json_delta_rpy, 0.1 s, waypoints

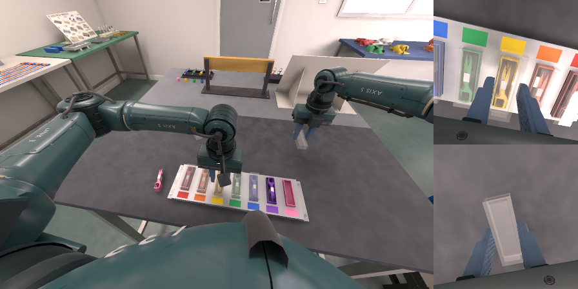R 587 -191 78, -1 0 -100, 7 -100 0, 30. L 353 65 64, 0 0 -100, -5 100 0, 30. Base. Head 13 46. Camera 108 18 468, 68 16 -72, 22 -97 0

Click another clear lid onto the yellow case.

{"right": {"position": {"x": 0.1, "y": 0.6, "z": 0.1}, "rotation": {"roll": 0.4, "pitch": 0.0, "yaw": 0.2}, "grip": 0.19}, "left": {"position": {"x": 3.9, "y": 0.9, "z": -2.0}, "rotation": {"roll": -0.2, "pitch": -0.1, "yaw": 0.2}, "grip": 0.18}, "base": {"forward": 0.2, "left": 0.3, "turn_left": 0.0}, "head": {"pan": 0.2, "tilt": -0.2}}
